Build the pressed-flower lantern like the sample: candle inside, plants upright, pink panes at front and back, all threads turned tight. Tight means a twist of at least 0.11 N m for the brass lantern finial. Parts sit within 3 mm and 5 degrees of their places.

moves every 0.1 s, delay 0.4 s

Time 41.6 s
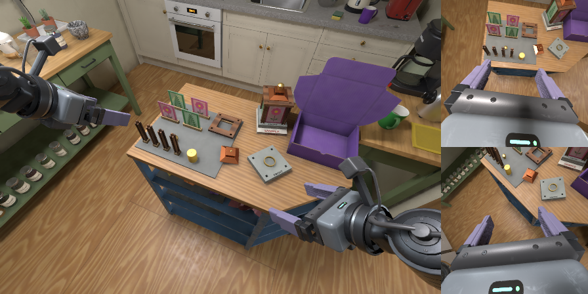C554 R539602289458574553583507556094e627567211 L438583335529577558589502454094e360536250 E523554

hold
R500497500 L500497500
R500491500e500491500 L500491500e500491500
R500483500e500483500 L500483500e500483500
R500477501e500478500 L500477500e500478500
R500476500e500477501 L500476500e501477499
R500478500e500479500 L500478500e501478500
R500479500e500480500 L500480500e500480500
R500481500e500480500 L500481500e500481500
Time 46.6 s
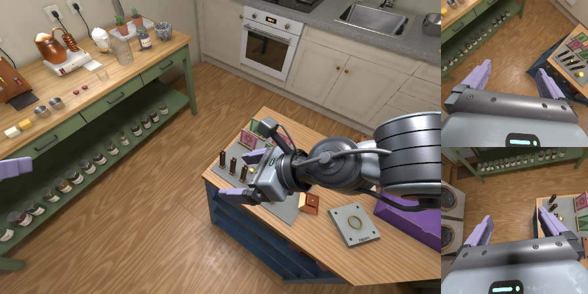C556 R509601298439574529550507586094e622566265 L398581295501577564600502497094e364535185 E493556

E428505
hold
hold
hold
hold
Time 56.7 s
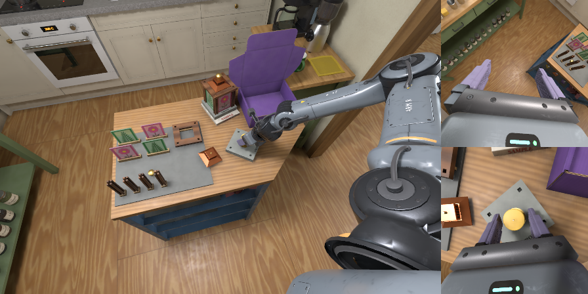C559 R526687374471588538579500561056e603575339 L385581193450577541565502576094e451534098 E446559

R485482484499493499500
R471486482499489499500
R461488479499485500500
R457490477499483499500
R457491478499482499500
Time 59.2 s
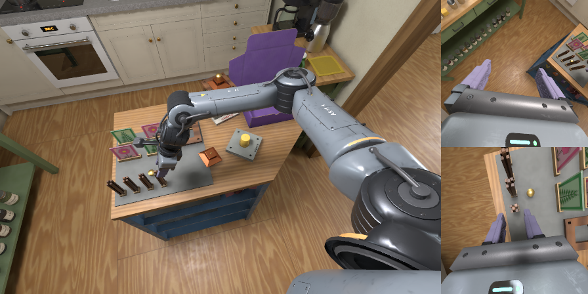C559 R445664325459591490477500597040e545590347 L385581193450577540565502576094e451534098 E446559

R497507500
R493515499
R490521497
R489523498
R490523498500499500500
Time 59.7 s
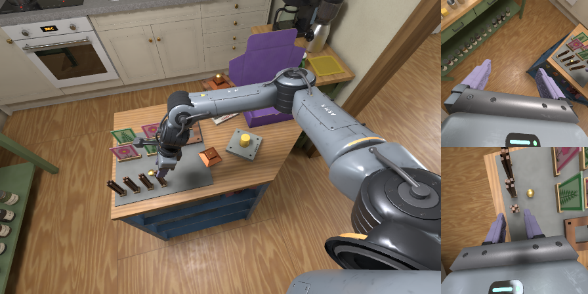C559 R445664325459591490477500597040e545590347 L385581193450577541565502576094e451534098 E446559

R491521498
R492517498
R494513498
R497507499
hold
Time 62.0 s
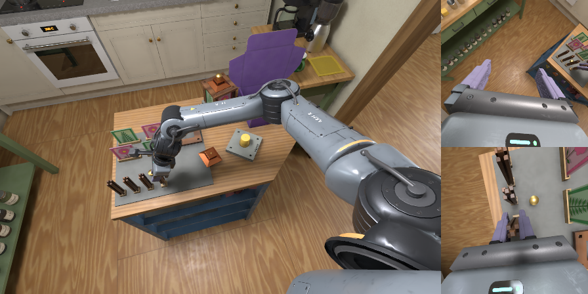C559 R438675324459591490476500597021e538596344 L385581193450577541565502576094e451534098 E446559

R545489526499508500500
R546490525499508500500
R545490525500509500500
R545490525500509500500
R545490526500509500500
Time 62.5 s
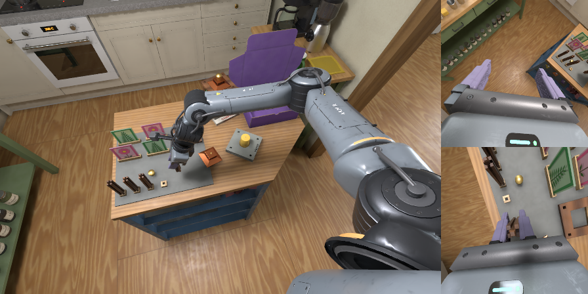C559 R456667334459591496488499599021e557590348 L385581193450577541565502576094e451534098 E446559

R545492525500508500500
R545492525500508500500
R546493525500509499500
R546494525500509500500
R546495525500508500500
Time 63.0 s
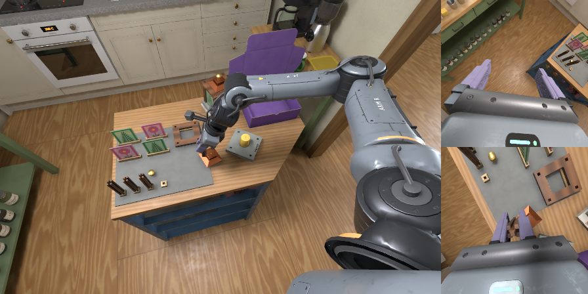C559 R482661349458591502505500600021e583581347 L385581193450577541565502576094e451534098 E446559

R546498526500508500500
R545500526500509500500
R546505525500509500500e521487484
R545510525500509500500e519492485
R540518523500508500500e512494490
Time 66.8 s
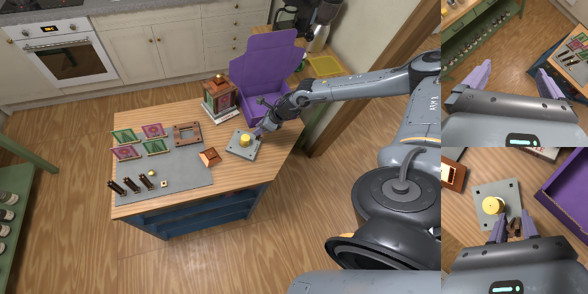C559 R538680381462591517541500591037e611568334 L385581193450577541565502576094e451534098 E446559

R512467494500500500504
R506467492500499500500
R495471491499498500500
R478477486499496500500
R464483481500494500500
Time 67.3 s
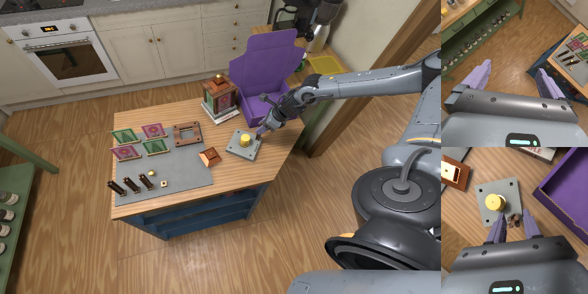C559 R541675380462591517541500591036e615564331 L385581193450577541565502576094e451534098 E446559

R455489477500492500500
R452494476500491500500
R451498476500491500500
R451500476500492500500
R450500475500492500500
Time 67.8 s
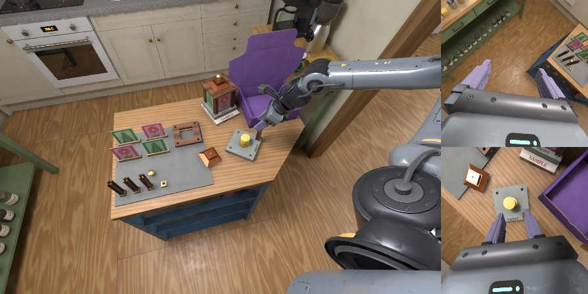C559 R534659372461591515536500593040e618560328 L385581193450577541565502576094e451534098 E446559

R450501476500491500500
R451502476500491500500
R451502476500492500500e461521517
R451502476500492500500e456517516
R451502477500491500500e454517513
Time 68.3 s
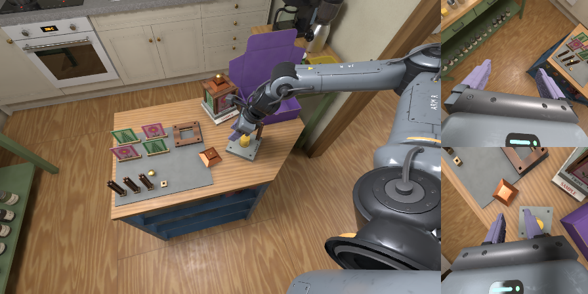C559 R507657359459591509520500598040e604570338 L385581193450577540565502576094e451534098 E446559

R451502477500491500500e454517510
R451503476499492500500
R451503476500492500500
R451502476500491500500
R451503476500491500500
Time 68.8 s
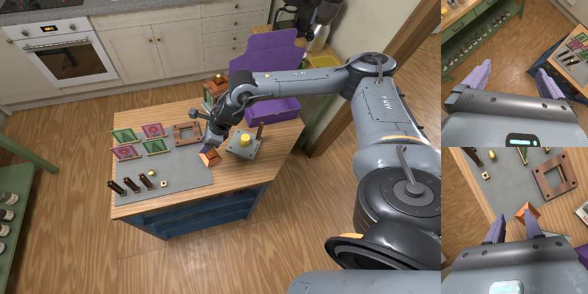C559 R480658345458591502503500600040e581581347 L385581193450577540565502576094e451534098 E446559

R451504477500492500500
R453504478500493501500
R457505480500493501500
R468507485500495500500
R479508491
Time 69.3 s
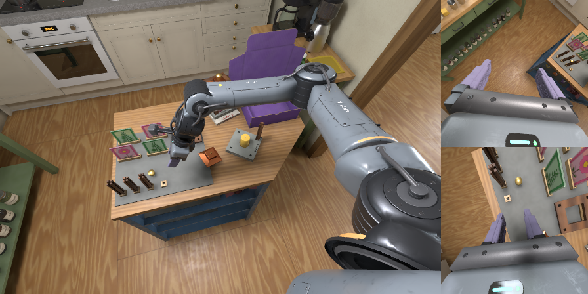C559 R453660332459591494486500599040e553589348 L385581193450577540565502576094e451534098 E446559

R490506496501499500500
hold
hold
hold
R497507500
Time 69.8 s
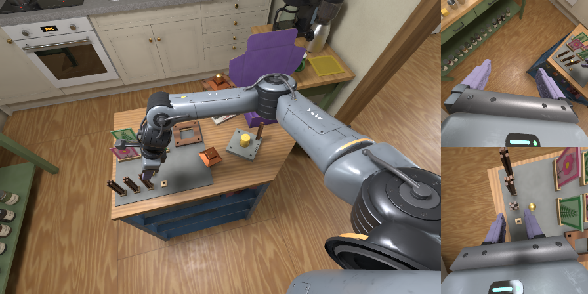C559 R432663322460591490476500597040e532592343 L385581193450577540565502576094e451534098 E446559

R493515499
R490521497
R489524497
R490524497
R491521498
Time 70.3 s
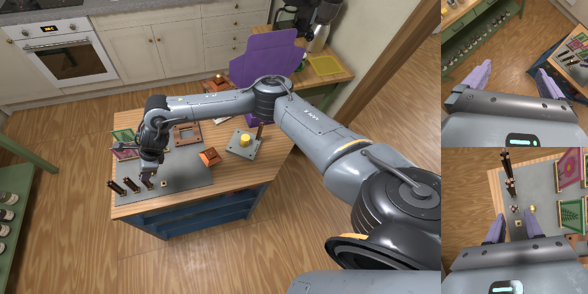C559 R431665322460591490476500597040e531593342 L385581193450577541565502576094e451534098 E446559

R493517499
R495513499
R497506500
hold
R500500500
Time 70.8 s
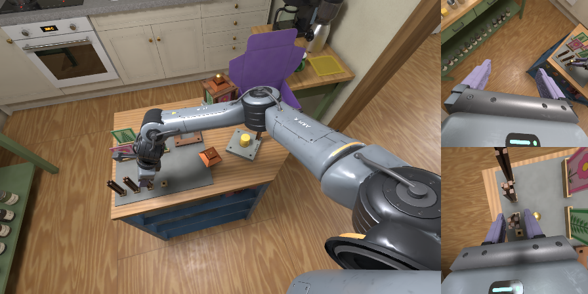C559 R425677321460591490476500597040e525598338 L385581193450577540565502576094e451534098 E446559

R500500500500500500469
hold
hold
hold
hold
hold
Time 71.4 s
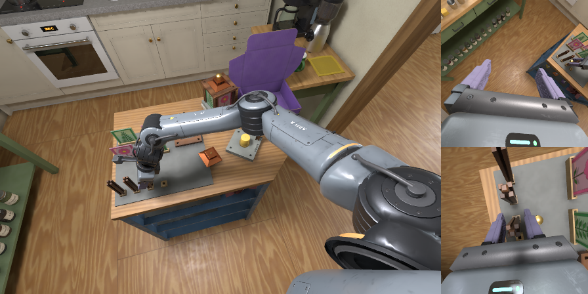C559 R424681320460591490476500597040e523599336 L385581193450577540565502576094e451534098 E446559

hold
hold
R500495500
R500487500
R502481501
R506480502500501500500
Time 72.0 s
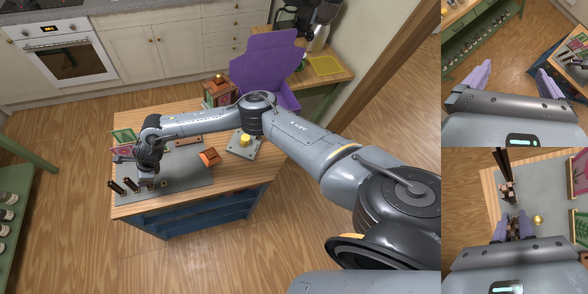C559 R424681320460591490476500597021e523599336 L385581193450577541565502576094e451534098 E446559

R517484506499503500500
R530488511499505500500
R541493515500507500500
R546496516500508500500
R548497517500509500500
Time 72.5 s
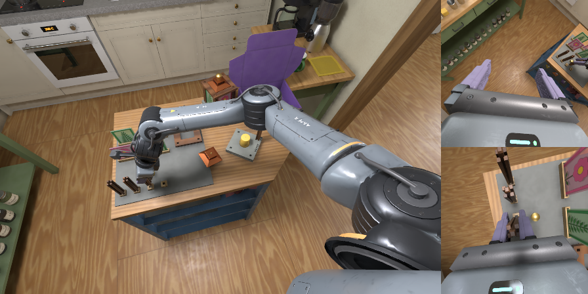C559 R425674321460591491476500597021e525596338 L385581193450577541565502576094e451534098 E446559

R549498518500509500500
R549500517500509500500
R549500518500509500500
R548499518499509500500
R549500518499509499500
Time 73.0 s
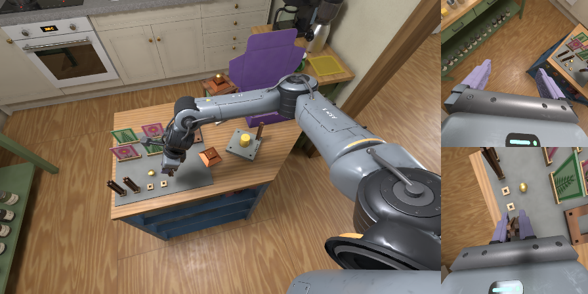C559 R450669330458591497492500600021e548594346 L385581193450577541565502576094e451534098 E446559

R549501517500509499500
R549500517500509500500
R549500518500509500500
R549501518500509500500
R549502518500509500500
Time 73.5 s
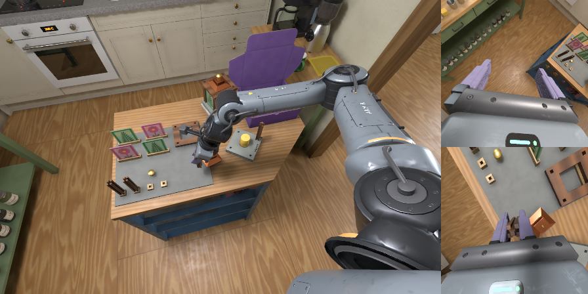C559 R477669340459591504509500600021e575588347 L385581193450577541565502576094e451534098 E446559

R549502518500509500500
R549503518500509500500
R548504517500509500500
R543507515500508500500
R535509512500506500500
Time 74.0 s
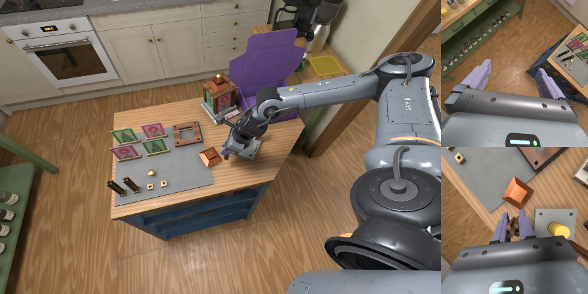C559 R505669350460591511527500596021e599576341 L385581193450577541565502576094e451534098 E446559

R523511508500504500500
R510511504
R502508501
R500504500
hold
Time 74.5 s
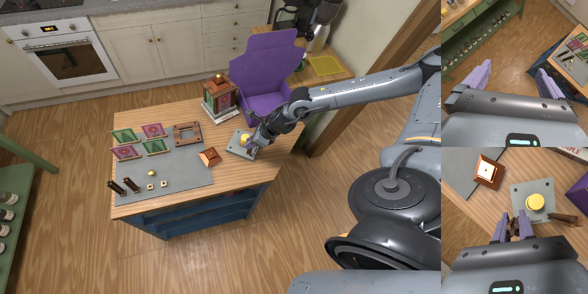C559 R528673358462591517541500591021e612564333 L385581193450577541565502576094e451534098 E446559

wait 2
R500501500
R500502500
R500504500
R500505500
R500505500
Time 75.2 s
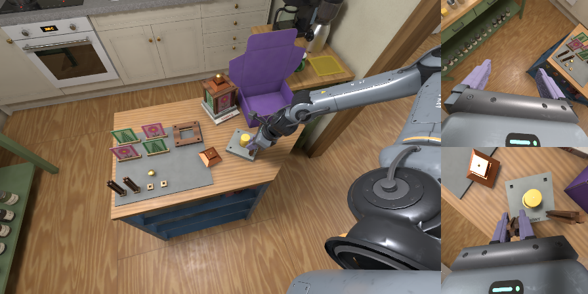C559 R529676359462591517541500591021e612564333 L385581193450577541565502576094e451534098 E446559

R500505500
R500506500
R500506500
R500504500
hold
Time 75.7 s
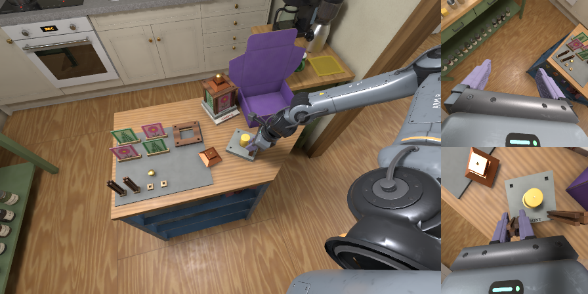C559 R529678359462591517541500591021e611565334 L385581193450577541565502576094e451534098 E446559

R500500500
hold
hold
hold
hold
hold
R500500500500500500515
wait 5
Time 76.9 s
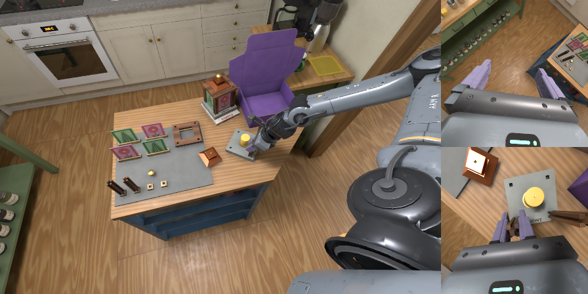C559 R529680359462591517541500591021e610566334 L385581193450577541565502576094e451534098 E446559

R502495499
R505487498
R509478496
R513470494
R509467494
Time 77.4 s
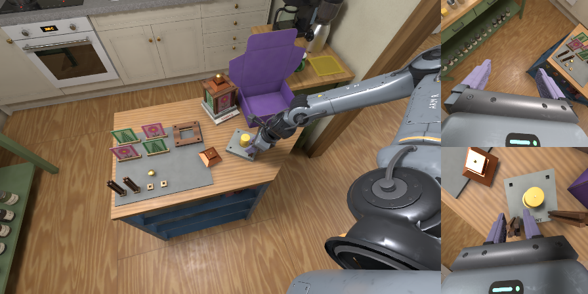C559 R529680359462591517541500591036e610566334 L385581193450577541565502576094e451534098 E446559

R500469494500499500500
R485475492500497500504
R469482488500494500500
R457488485500492500500
R451493484500492500500
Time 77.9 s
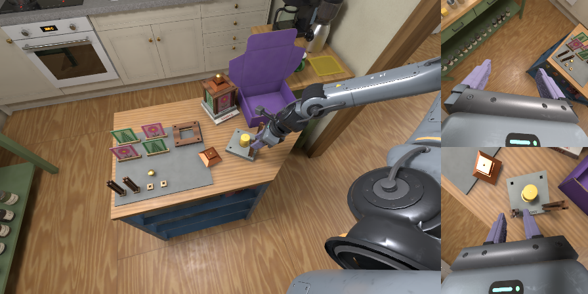C559 R533665356462591517541500591036e616556328 L385581193450577541565502576094e451534098 E446559

R449497484500492500500
R448500484500491500500
R448501484500491500500
R449501484500491500500
R449501484500491500500e452531516
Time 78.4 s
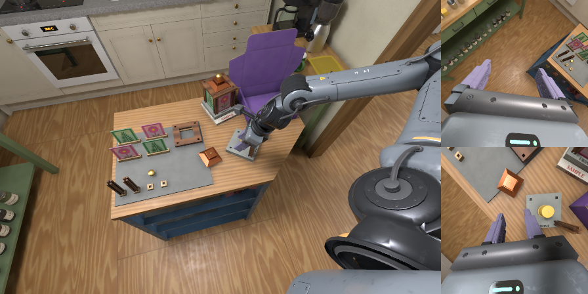C559 R516658349460591513531500595040e611563334 L385581193450577540565502576094e451534098 E446559

R449502484500492500500e450527513
R448502484500492500500e448523510
R449503484500491500500
R449502485500491500500
R449502484500492500500
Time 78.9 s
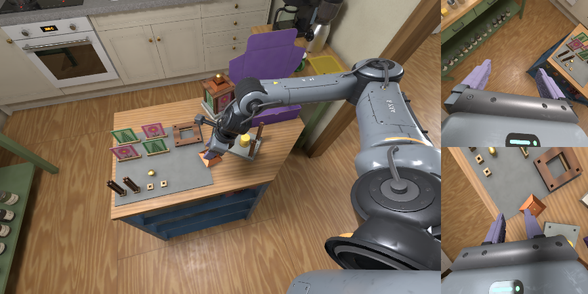C559 R484658339458591505512500599040e588582345 L385581193450577540565502576094e451534098 E446559

R449502484500492500500
R449502484500491500500
R449502484500491500500
R449502484500492501500
R451503485500493501500
